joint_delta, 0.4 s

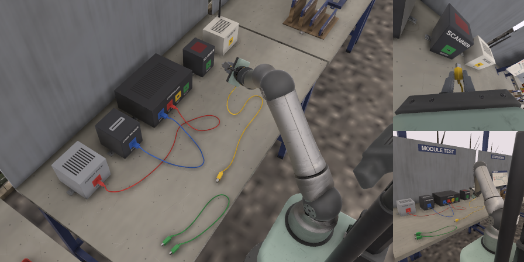R joints 21 43 -22 98 -23 -24 -22, 631 -442 90, 72 -51 -47, -1 -69 73, 20. Torso joints 449. Camera 73 654 1217, 34 -51 -79, -83 -56 1

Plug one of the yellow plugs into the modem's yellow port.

R697587656287275584613480
